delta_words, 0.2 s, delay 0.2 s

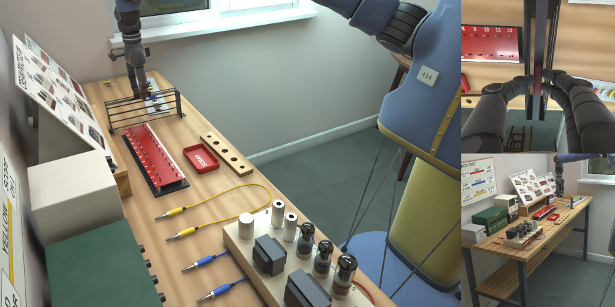R -320 502 1122, 1 100 1, -46 0 89, 10, tips 0 -18 177, 15 15 179, -15 15 179. Base. Camera 632, -1 57 82, 100 1 0

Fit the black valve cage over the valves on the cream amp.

R right 7 up 32 away 1 cw 2 close 10t500531482i500476487m500476487 B500500500
